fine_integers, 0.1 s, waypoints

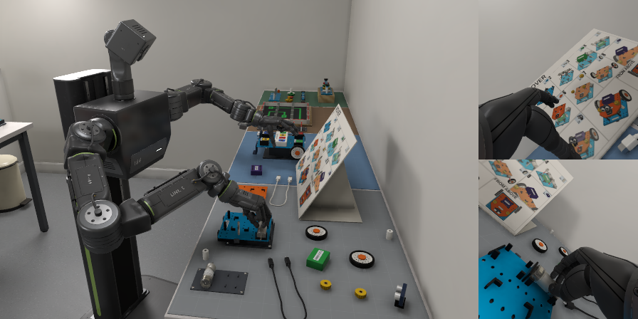R 553 -101 66, 27 7 -96, 93 24 27, 6, tips 12 30 104, 20 50 105, 5 49 105, -8 34 56, -18 33 50. L 468 381 144, 56 6 -83, -82 -10 -56, 81, tips 13 11 103, 20 -89 104, 5 -89 105, -9 -33 56, -18 -32 50. Base. Camera 889 -981 645, -38 84 -38, 91 40 -1
55284,-10057,6558,18080,23359,3259,635,1227,3038,10422,1958,4962,10538,520,4903,10475,-833,3391,5556,-1796,3258,5004,46806,38142,14361,-19760,17541,-5446,8060,1265,1061,10321,1989,-8891,10431,528,-8946,10526,-855,-3320,5613,-1772,-3235,5015,0,0,0

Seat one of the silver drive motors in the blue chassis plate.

55248,-9965,5412,18211,23323,3338,788,1225,2931,10453,2041,5044,10608,531,4962,10551,-867,3364,5530,-1777,3277,4935,46881,38135,14317,-19740,17519,-5359,8060,1262,1028,10332,1994,-8894,10430,482,-8947,10526,-860,-3329,5587,-1777,-3223,5066,-1,4,0
